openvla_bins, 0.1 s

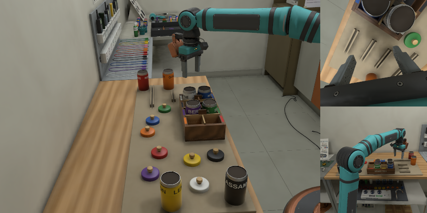R 135 -152 1249, 5 89 46, -69 37 -62, 76. Camera 1466, -5 -88 -47

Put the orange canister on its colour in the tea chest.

119 121 142 128 128 128 177
